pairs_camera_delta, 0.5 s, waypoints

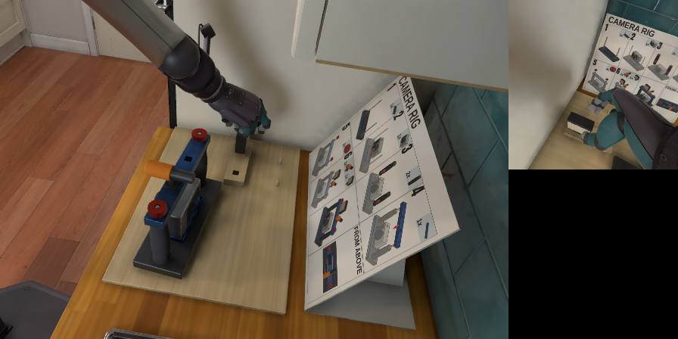R -25 -98 881, -4 43 90, 98 17 -4, 44, tips 15 17 125, 24 76 126, 6 77 126, -10 40 66, -21 39 59. Camera 643, 10 -73 -68

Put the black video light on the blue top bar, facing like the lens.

position x=-2 y=+21 z=+44 rotation rx=+0.1 ry=+0.0 rz=+0.6 grip=-1 thumb thumb_x=+0 thumb_y=+0 thumb_z=+0 ring ring_x=+0 ring_y=+0 ring_z=+0 little little_x=+0 little_y=+0 little_z=+0
